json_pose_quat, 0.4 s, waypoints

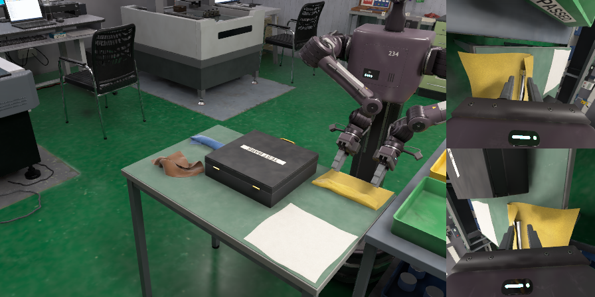R 464 -21 53, 68 -10 -73, -72 10 -69, 27. L 487 131 54, 68 -10 -73, 72 -11 69, 27. Base. Camera 1713 298 797, -73 -49 -48, -56 83 1
{"right": {"position": [0.464, -0.021, 0.053], "rotation": [0.242, -0.608, 0.702, -0.279], "gripper": 0.027}, "left": {"position": [0.487, 0.131, 0.054], "rotation": [0.280, 0.706, 0.605, 0.240], "gripper": 0.027}, "base": [0.000, 0.000, 0.000]}

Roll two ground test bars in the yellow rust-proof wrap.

{"right": {"position": [0.432, -0.016, 0.057], "rotation": [0.235, -0.610, 0.706, -0.273], "gripper": 0.030}, "left": {"position": [0.456, 0.136, 0.057], "rotation": [0.273, 0.706, 0.609, 0.235], "gripper": 0.030}}
